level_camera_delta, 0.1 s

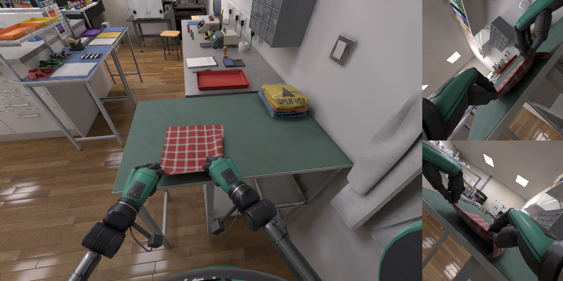R -10 478 320, -38 71 59, -39 -70 60, 0, tips 13 49 121, 21 54 126, 4 55 125, -12 48 122, -27 50 109. L -162 475 299, 9 68 72, -32 71 -63, 0, tips 13 -44 125, 17 -53 126, 4 -50 125, -13 -47 122, -28 -49 109. Base. Head -8 45. Camera 1423, 0 73 69, 100 0 0

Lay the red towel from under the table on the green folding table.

R490502495500500500501t505517491i499483493m501491496l500500500 L487503495500500500500t506470486i503518492m501508496 B500500500
